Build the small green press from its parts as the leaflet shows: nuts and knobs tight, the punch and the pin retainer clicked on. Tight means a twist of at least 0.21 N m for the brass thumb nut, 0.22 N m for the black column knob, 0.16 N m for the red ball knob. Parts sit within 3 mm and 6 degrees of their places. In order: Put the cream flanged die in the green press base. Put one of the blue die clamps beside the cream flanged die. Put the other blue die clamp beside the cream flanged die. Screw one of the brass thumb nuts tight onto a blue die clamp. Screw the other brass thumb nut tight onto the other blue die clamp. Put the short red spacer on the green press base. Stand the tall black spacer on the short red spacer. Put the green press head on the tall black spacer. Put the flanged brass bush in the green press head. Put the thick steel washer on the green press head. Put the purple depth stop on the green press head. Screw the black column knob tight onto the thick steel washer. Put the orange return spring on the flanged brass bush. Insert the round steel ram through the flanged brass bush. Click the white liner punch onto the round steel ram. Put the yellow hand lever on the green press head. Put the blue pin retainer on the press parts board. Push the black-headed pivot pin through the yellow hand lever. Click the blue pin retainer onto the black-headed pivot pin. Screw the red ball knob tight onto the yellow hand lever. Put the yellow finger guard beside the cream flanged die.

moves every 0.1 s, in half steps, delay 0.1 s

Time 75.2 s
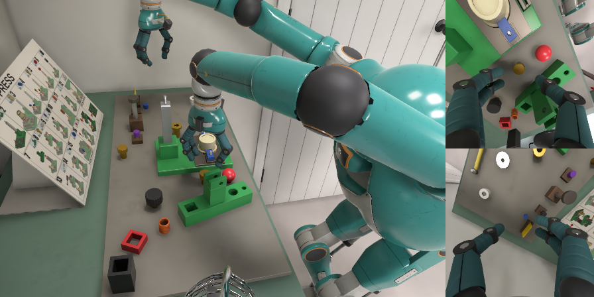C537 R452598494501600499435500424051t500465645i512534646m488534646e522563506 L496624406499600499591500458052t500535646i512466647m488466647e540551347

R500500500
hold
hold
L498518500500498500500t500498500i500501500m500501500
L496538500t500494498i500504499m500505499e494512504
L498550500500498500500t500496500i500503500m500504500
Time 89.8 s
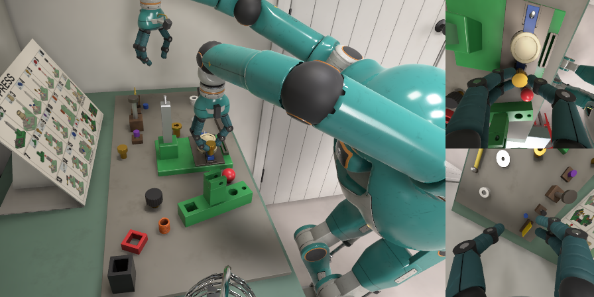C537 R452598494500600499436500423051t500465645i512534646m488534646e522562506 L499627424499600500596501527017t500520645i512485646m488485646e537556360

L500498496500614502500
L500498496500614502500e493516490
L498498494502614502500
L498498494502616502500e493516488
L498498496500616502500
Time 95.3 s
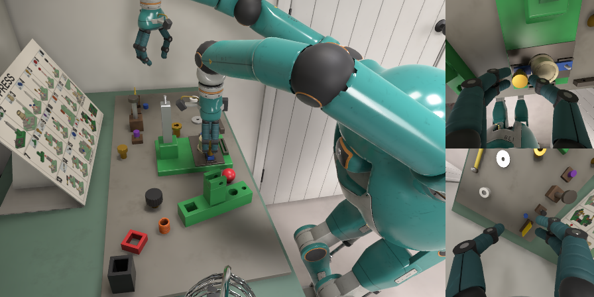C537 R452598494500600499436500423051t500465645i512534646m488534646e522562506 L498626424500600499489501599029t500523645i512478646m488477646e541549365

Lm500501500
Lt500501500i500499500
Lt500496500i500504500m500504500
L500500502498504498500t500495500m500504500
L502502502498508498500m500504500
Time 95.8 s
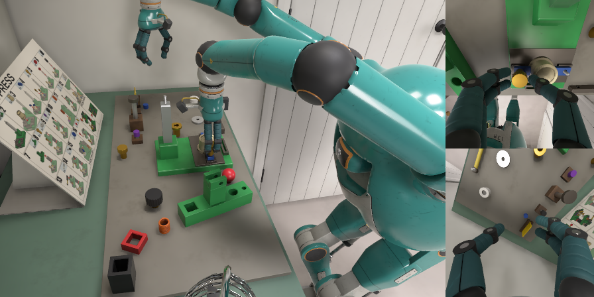C537 R452598494500600499436500423051t500465645i512534646m488534646e522562506 L498626424500600499482501598026t500522646i512479646m488479646e541549365

L502502500500512498500t500501500i500504500m500504500
L500500500500518500500i500504500m500504500
L500500500500532500500i500504500m500499500
L500500500500550500500i500505500e496506496
L500500500502576500500t500494498i500503499m500504499
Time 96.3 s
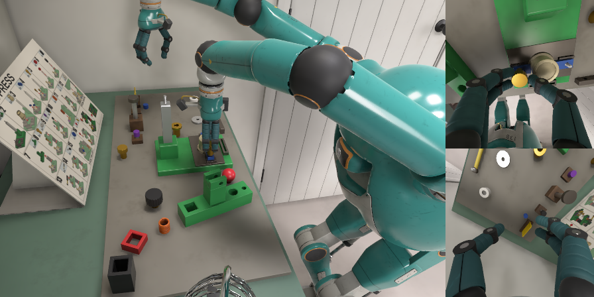C537 R452598494500600499436500423051t500465645i512534646m488534646e522562506 L498626424501600498503502600023t500523646i512484647m488481647e540551365

L502500500502600502500t500486495i500508497m500511497e489514487
L502502500502612502500t500483494i500511495m500513496
L502500498500616502500t500482493i500513494m500513495e489518487
L502500498500616502500t500481492i500515494m500515495
L500500498500614502500t500478490i500516493m500516493e491518486
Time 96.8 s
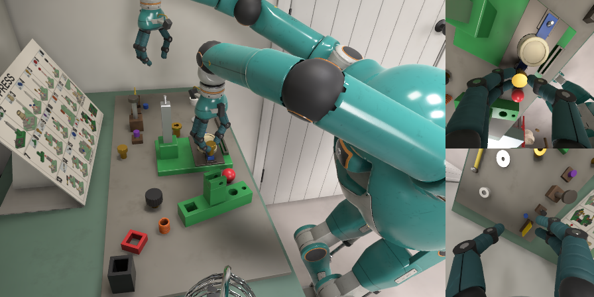C537 R452598494500600499436500423051t500465645i512534646m488534646e522562506 L499627424499600499583501556018t500520645i512485646m488483646e538555362

L500498496502614500500t500476489i500518492m500518493
L500498496502614500500e491518486
L498498494500614502500t500477489
L498498494500614502500e493516488
L496498494500614502500
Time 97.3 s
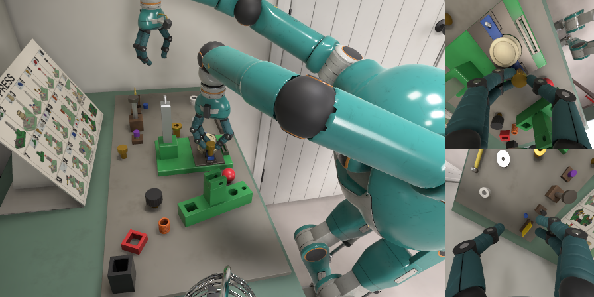C537 R452598494500600499436500423051t500465645i512534646m488534646e523562506 L499627424499600500589501455017t500519645i512485646m488483646e535560358

L496498494502616502500e492518492
L494498496502616502500
L494498496500614502500e496516494
L494498496500614502500
L494498496502614502500e496512496
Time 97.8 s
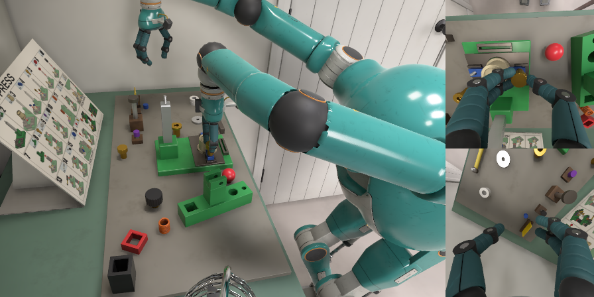C537 R452598494500600499436500423051t500465645i512534646m488534646e522562506 L499627424500600501504501400017t500519644i512485646m488483646e533565356

L494498498502614502500
L494498498500614502500
L494498500500614502500m500519492e496514506
L494498500502614502500
L494498500502614502500
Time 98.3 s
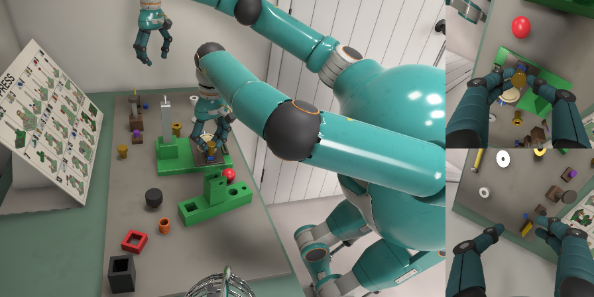C537 R452598494500600499436500423051t500465645i512534646m488534646e522562506 L499627424502600500415501447017t500518644i512485646m488483646e532569356

L494498500502614502500e498508504
L496498502500614502500
L496498502500612504500t500479491m500520492
L498498502502600502500e500506500
L498498500502580502500
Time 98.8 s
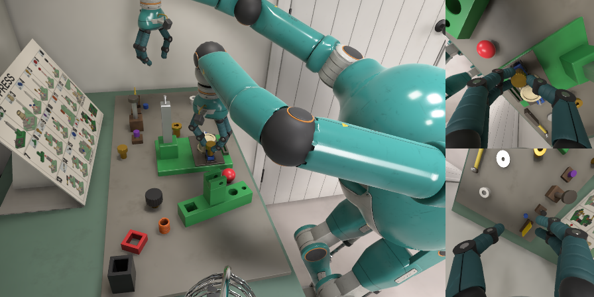C537 R452598494500600499436500423051t500465645i512534646m488534646e523561506 L498627424502600499411502546017t500518644i512485646m488483646e531573357

L498498500500546502500
Lt500481492i500516493m500518493
L498498500500502500500t500478490i500518492m500520491
hold
hold
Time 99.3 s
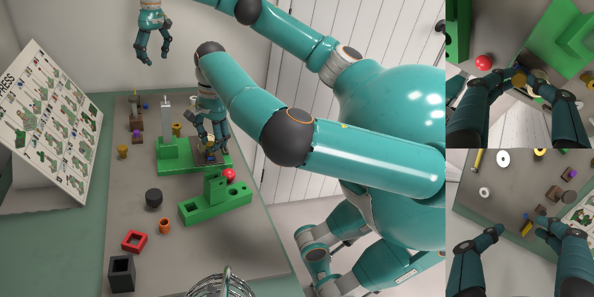C537 R452598494500600499436500423051t500465645i512534646m488534646e522562506 L498627424502600499428502570017t500519644i512485646m488483646e531574357

L496498500500494502500t500483493i500514494m500515494
L496496500502486502500t500494498i500505498m500505498
L496496500502468502500t500501500i500499500m500499500
L496496498500448500500t500502500i500498500m500498500
L498498498500420498500t500504500i500497500m500498500e502488500
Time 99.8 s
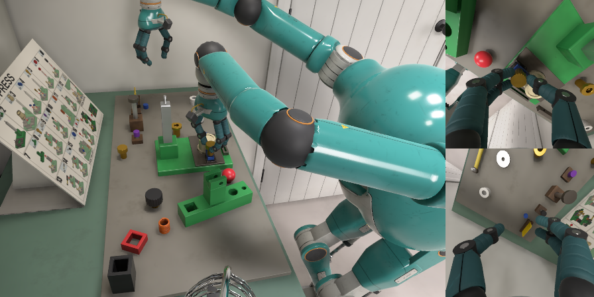C537 R452598494500600499436500423051t500465645i512534646m488534646e523562506 L498627424501600500418501557020t500520645i512483646m488480647e531574357

L500500500500398498500
L500500502500386498500t500501500
L500498500500384498500m500501499e504484496
L500500500500384498500
L500500500500384498500t500499500m500501499
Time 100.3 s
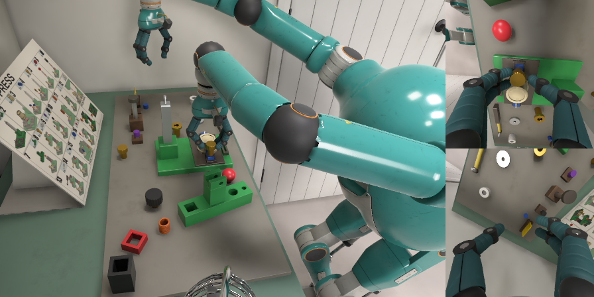C537 R452597494500600499436500423051t500465645i512534646m488534646e522562506 L498626424501600501406501466026t500522645i512480647m488478647e532571356

L500502500500384498500e504486498
L500500500500384498500i500502499
L500500500500384498500
L500500500500384498500e506482500
L500500498500384498500i500502499
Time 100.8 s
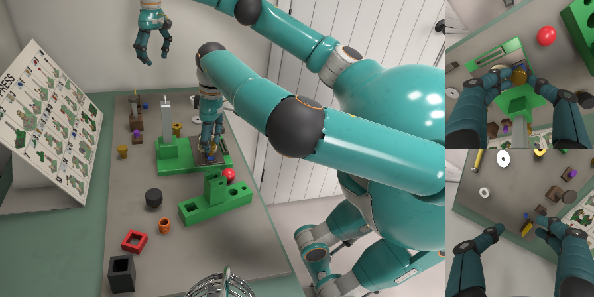C537 R452598494500600499436500423051t500465645i512534646m488534646e522562506 L498627424499600502485502401024t500521645i512480646m488479646e533567356

L502500500500384498500i500502499e506478506
L502500500500384498500
L502500500500384498500
L500500500500384498500i500502500e507480510
L500500502500384496500
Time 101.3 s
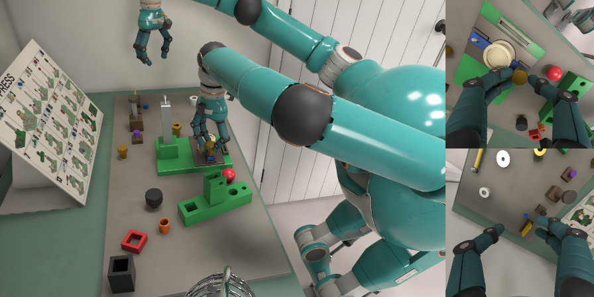C537 R452598494500600499436500423051t500465645i512534646m488534646e522562506 L498627424498600501580502440025t500522645i512481645m488479646e534562357

L500500504500384498500e509478516
L500502502500384498500i500500501
L500498502500384498500t500498499
L500498500500384498500i500499500e511478511
L498500500500384498500i500499500
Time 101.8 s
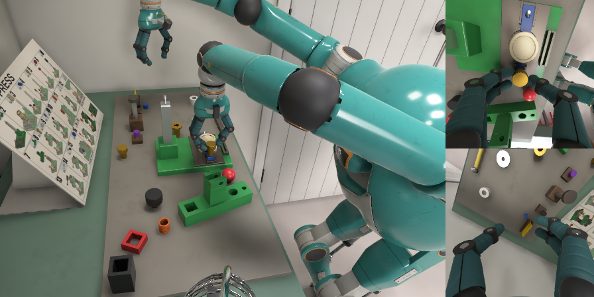C537 R452598494500600499436500423051t500465645i512534646m488534646e522562506 L499626424499600499591501541025t500522645i512482646m488479646e536557360

L498500500500384498500e511478517
L498502500498384498500t500498499
L498500500498388498500
L498500500500400498500e511482513
L498500500500420500500t500498500
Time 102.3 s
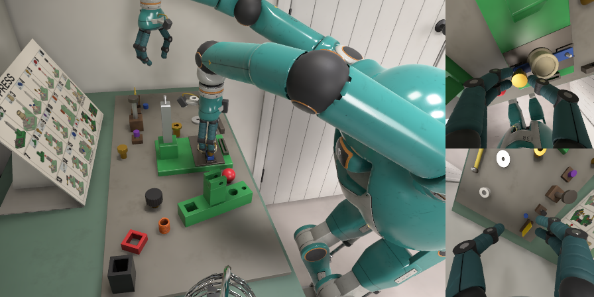C537 R452598494500600499436500423051t500465645i512534646m488534646e522562506 L498626424500600499510501599024t500522644i512481646m488479646e539552364

L500500500500454500500
hold
L500500500500498500500
hold
Lt500502501i500503500m500502501
L502502498498504500500i500504500m500503501
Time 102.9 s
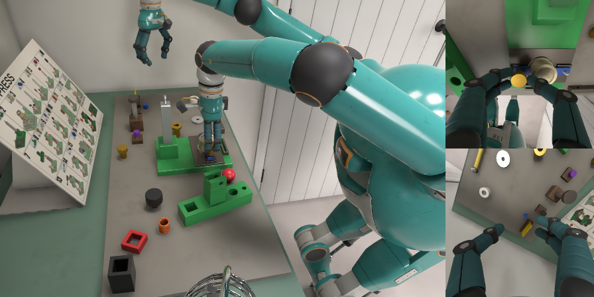C537 R452598494500600499436500423051t500465645i512534646m488534646e522562506 L498626424500600499482501598023t500520644i512481646m488479646e541550366

L504502498498508498500t500502501
L502502500500514498500i500504500m500505500
L500500500500518500500t500501500i500499500m500505500
L502500500500532502500m500502500
L502500502500550500500t500492498i500505498m500505498
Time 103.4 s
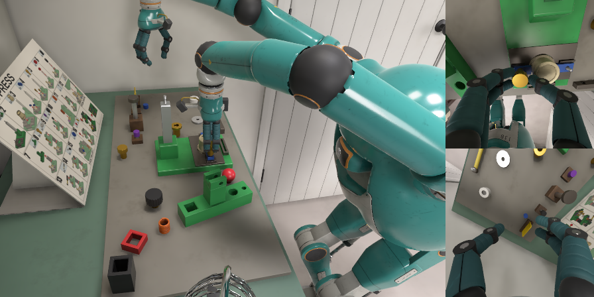C537 R452598494500600499436500423051t500465645i512534646m488534646e522562506 L498627424500600498493502600022t500523645i512484647m488483647e540550365

L500500502502578500500t500484495i500512496m500511496e493512490
L500500500502600502500t500488496i500510497m500508497
L500500500502612502500t500488495i500512496m500510496
L500500500500614502500t500485494i500513495m500511495e489520485
L500500500500614502500t500483493i500515494m500513494
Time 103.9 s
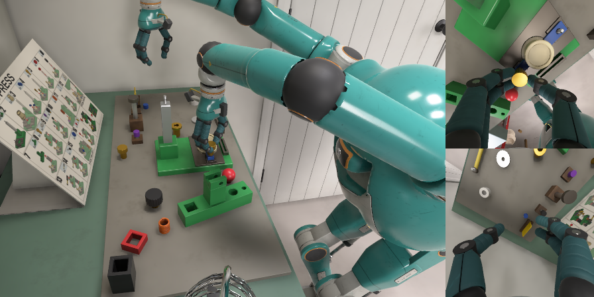C537 R452598494500600499436500423051t500465645i512534646m488534646e522562506 L499627424499600499569501572019t500520645i512484646m488485646e538554362

L500500498500616500500t500480492i500517493m500514494e491518488
L500500498502616500500t500478490i500519492m500516493
L500498498502614502500t500477490i500520492m500517493e491516488
L500498498500614502500
L500498498500616502500
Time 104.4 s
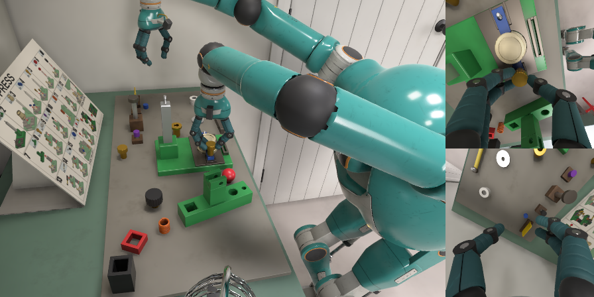C537 R452598494500600499436500423051t500465645i512534646m488534646e522562506 L499627424499600500597501475017t500520645i512484646m488485646e535559358

L500498498500616500500e494518492
L498498498500614500500
L498500498500614502500e496514494
L498498496502614502500
L498498496500614502500
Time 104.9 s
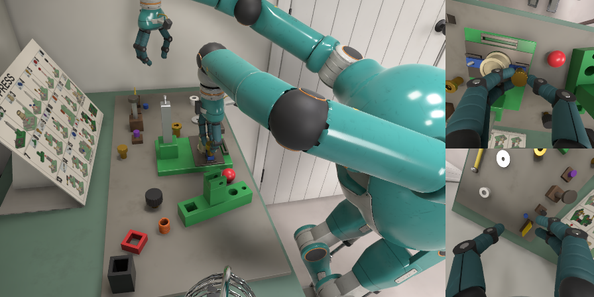C537 R452598494500600499436500423051t500465645i512534646m488534646e523562506 L499627424499600501526501403017t500519645i512484647m488485646e534564357

L498500498500614502500e496516498
L498500498500616502500t500479490i500521490
L498498498500616502500e496512502
L498498498500614502500
L498500498500614502500e498512500
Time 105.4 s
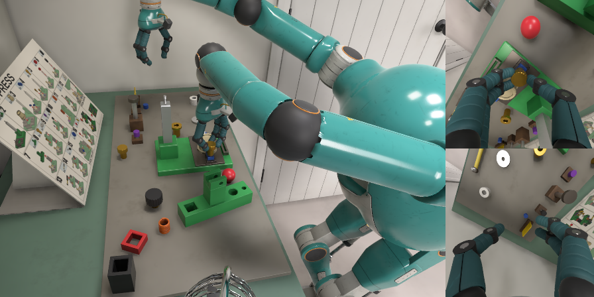C537 R452598494500600499436500423051t500465645i512534646m488534646e523562506 L499627424501600501428501431017t500519644i512484646m488484646e532569356

L498500498500614502500
L498498498500616502500e498510502
L498498498500616502500
L498500498500612502500e498504506
L496498498500598502500
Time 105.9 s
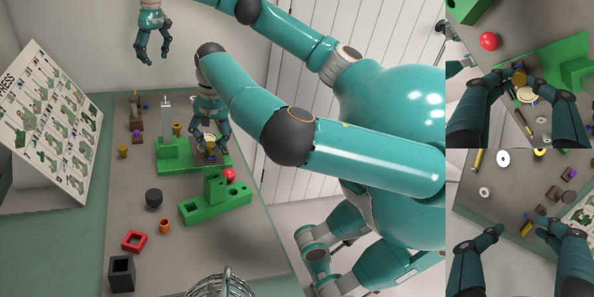C537 R452598494500600499436500423051t500465645i512534646m488534646e523561506 L499627424501600500404501529017t500519644i512484646m488485646e531573357

L496498498500580502500
L496498496500546502500
L500500500500500500500
hold
hold
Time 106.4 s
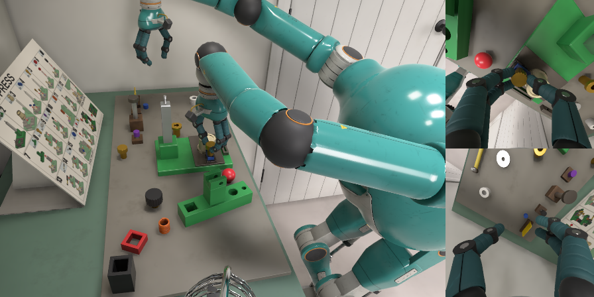C537 R452598494500600499436500423051t500465645i512534646m488534646e523562506 L499627424502600499423502564017t500519644i512484646m488485646e531574357

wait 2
Lt500480491i500520492m500517493
L496498498500494500500t500490496i500510496m500508497
L494498496500486500500t500501500i500500501m500500501
L494498496500470502500t500502500i500498500m500499500
L496498496500452500500t500503500i500497500m500498500
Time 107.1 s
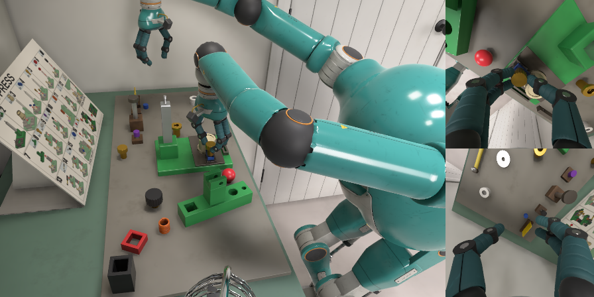C537 R453598494500600499436500423051t500465645i512534646m488534646e523562506 L499627424502600499419502558020t500520645i512483647m488483647e531574357

L498500498500430500500t500503500i500497499m500498499e502488498
L498500498500414498500t500502500
L500498500500406498500t500499500
L500500500500406498500m500502499
L500500500500406500500e502490496
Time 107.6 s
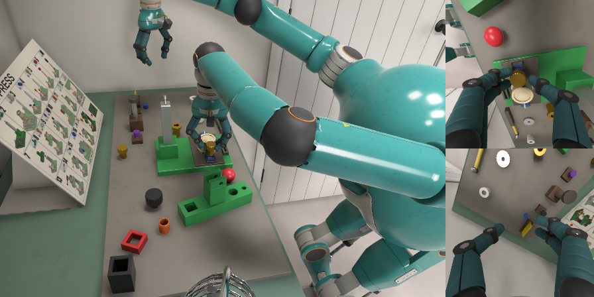C537 R452598494500600499436500423051t500465645i512534646m488534646e522562506 L498627424502600501400502490026t500522645i512480646m488479647e532572356

L500500498500406498500m500503499
L500500498500412498500e502486500
L500500498498426498500
L500500500500456500500i500501500
L500500500500484500500m500503499
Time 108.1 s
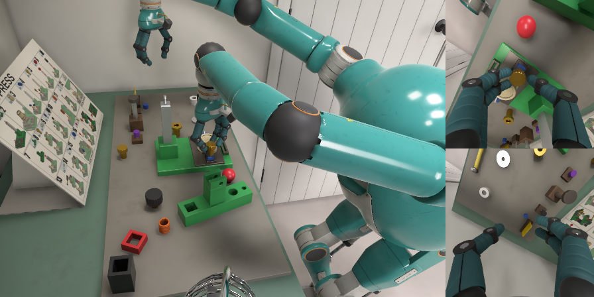C537 R452598494500600499436500423051t500465645i512534646m488534646e522562506 L498627424501600501434501425025t500521645i512479646m488479646e532570356

hold
hold
Lt500498501i500499500m500501500
L500500500500504500500t500497501m500499500
L500500500500506500500
L500502500500510500500t500495500
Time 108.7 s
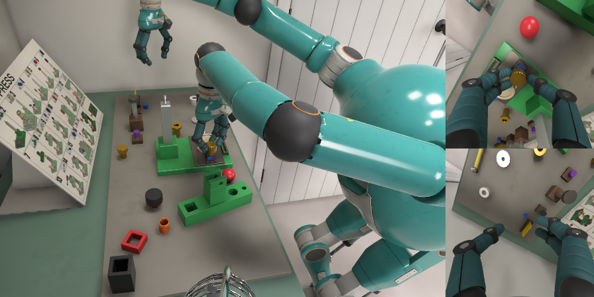C537 R452598494500600499436500423051t500465645i512534646m488534646e522562506 L498627424500600501436501423024t500520645i512478646m488480646e532569356

L500500500500516500500t500495500
L500500500500522500500t500499500
L500500502500532500500t500492496i500507498m500507498
L500500502500542500500t500484493i500513496m500514496
L500500500500544500500t500482491i500514495m500515495e500500502
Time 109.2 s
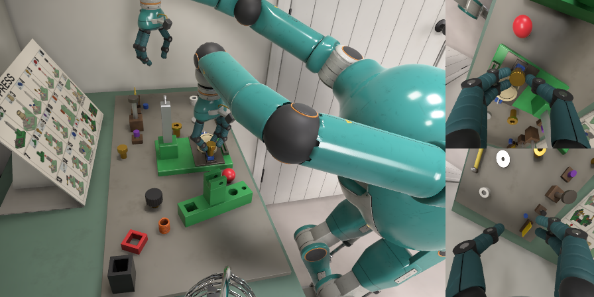C537 R452598494500600499436500423051t500465645i512534646m488534646e522562506 L498627424501600501423501436021t500517646i512478646m488479646e532571356

L500500500500538500500i500512496
L500500500500522500500t500480490i500514495m500515494
Lt500479489i500517494m500516494
Lt500478489i500518494m500517494
hold
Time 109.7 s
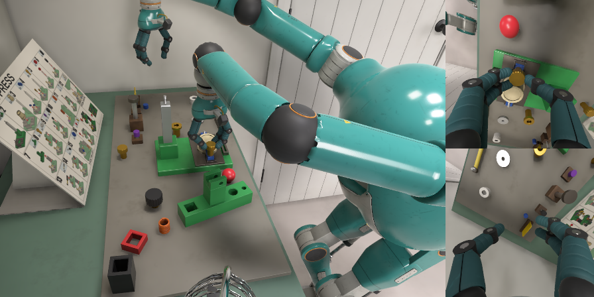C537 R452598494500600499436500423051t500465645i512534646m488534646e523561506 L498627424501600501409502458017t500515644i512480646m488482646e532571356

L502498498
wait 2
L504498498500508502500
L506498496500514502500
L506498496500516502500
L504498496500514500500
L504498496500512500500
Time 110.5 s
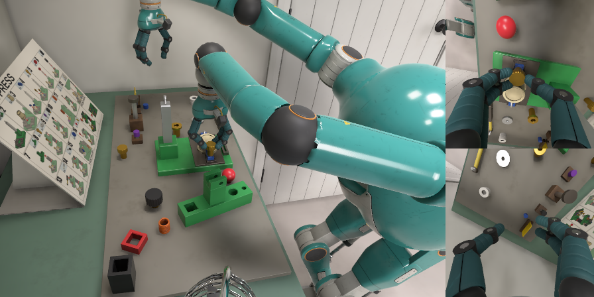C537 R452598494500600499436500423051t500465645i512534646m488534646e523561506 L498627424500600501406501465017t500516645i512480646m488482646e532571356

L504498496498510500500
hold
hold
L504498496500502500500
hold
hold
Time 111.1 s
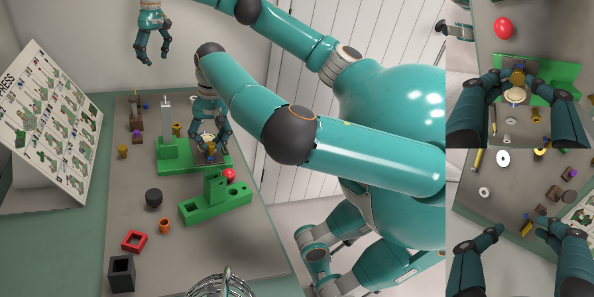C537 R452598494500600499436500423051t500465645i512534646m488534646e523561506 L498627424500600501405501470017t500516645i512480646m488482646e532571356

L502500500500500500500
hold
hold
hold
L500500500500500500500
hold
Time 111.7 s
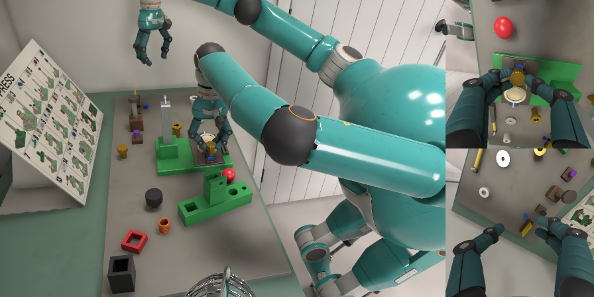C537 R452598494500600499436500423051t500465645i512534646m488534646e523561506 L498627424500600501405501470017t500516645i512480646m488482646e532572356

hold
hold
R516500503500506500500 L502498498500502500500t500484493i500513496m500512496
R536500508500512500500 L504496496498504500500t500495498i500504499m500503499
R559498515500518500500 Lt500501500i500499500m500499500
R573498516500522500500 L504498496t500502500i500498500m500498500
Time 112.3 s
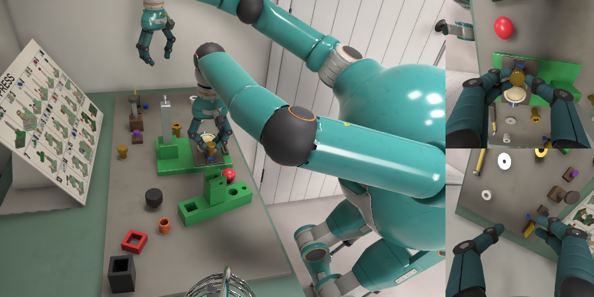C537 R456598495500600500433500426051t500465645i512534646m488534646e525561511 L498627424501600501405501470018t500516645i512480646m488482646e532572356

R567498512500520500500 Lt500502500i500496500m500497500
R551498509500516500500 L502498498t500504500i500495500m500496500
R530500506498510498500 L500488500t500508500m500494500
R518500503498506498500 L500476500500500502500t500508499m500495500
R508500502 L500470500t500505500m500497500
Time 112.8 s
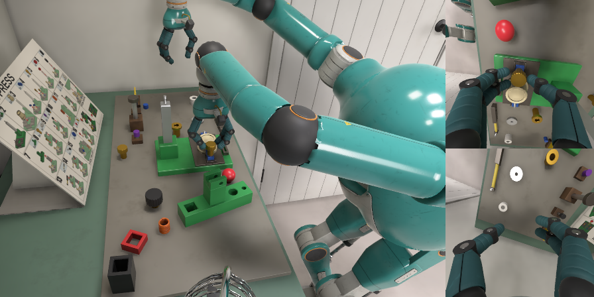C537 R471597498500600500422500438051t500465645i512534646m488534646e537562524 L499626424501600500404501471029t500523645i512475646m488477646e532571356

L500472500500500502500
L498478500
L500486500
L500494500
hold
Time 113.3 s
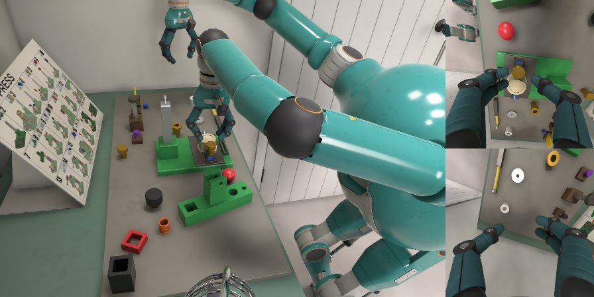C537 R472597499500600499421500439051t500465645i512534646m488534646e537562525 L498619424499600501404499471036t500528645i512474646m488474646e533568356

hold
hold
R500500498 L500500498
R500500492 L502500492 B500499498
R497500484500498500500 L501500486 B501498496
R495500480500496500500 L503500482500498500500 B501496494
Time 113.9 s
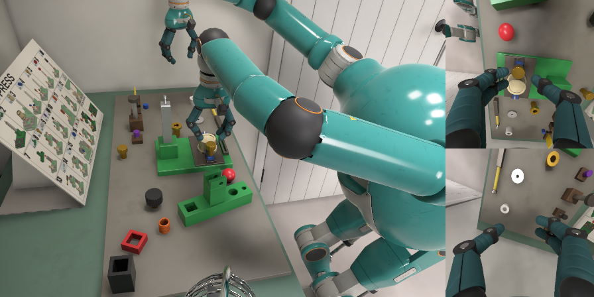C537 R472597498500600499421500439051t500465645i512534646m488534646e537562525 L499619423499600501404499471036t500528645i512474646m488474646e532568356

R492500472500496500500 L503500478500496500500 B501495492
R492500466500496500500e489492485 L504500470498494500500 B501493489
R494500460500496500500 L506500466498494500500e504494464 B502492487
R491500454500494500500 L506500460500494500500e504494458 B502491486
R489502449500494500500 L506500456500494500500e505492454 B502491484
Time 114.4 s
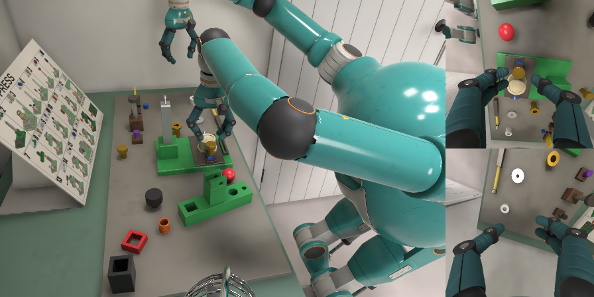C537 R472597498500600500421500438051t500465645i512534646m488534646e537561527 L499619423499600500404499470036t500528645i512474646m488474646e529567354

R489500443500494500500 L507500450500494500500 B502490482
R489498439500492500500 L509500445500492500500 B503489481
R486500435500492500500 L509500441500492500500 B503488480
R486502431500492500500 L509502439500492498500 B503487479
R488500429500490500500 L511500437500492498500 B503486478
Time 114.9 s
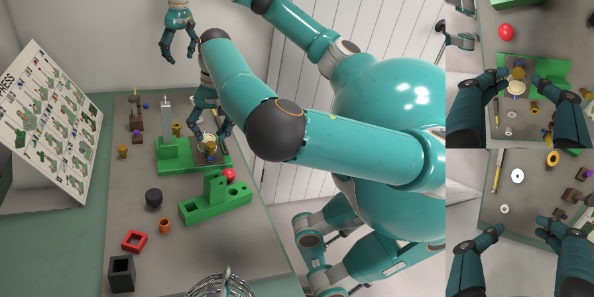C537 R471597498501600500421500439051t500465645i512534646m488534646e535560531 L498619423498600501404499471036t500528645i512474646m488474646e524567352

R488500427498490500500 L512498435500490500500e517494437 B503486477
R486500425498490500500e472490457 L510500433498490500500e519492437 B503486476
R484500423500490502500 L510500431498490500500 B503486476
R486498421500490502500 L512500429500490498500 B504485476
R486502423500492500500 L512500431500490498500 B504485476
